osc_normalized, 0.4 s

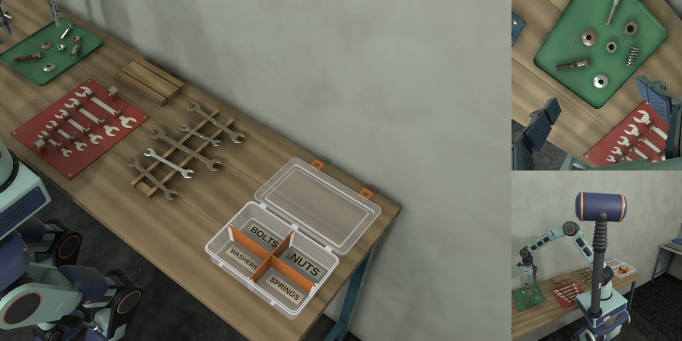R 414 372 936, 0 0 -100, 84 -55 -1, 116. Base. Camera -140 -866 1851, 48 40 -79, 64 -77 0

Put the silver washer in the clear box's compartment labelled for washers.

[-0.043, -0.033, -0.185, -0.001, 0.005, 0.134, 0.25, 0.000, 0.000, 0.000]
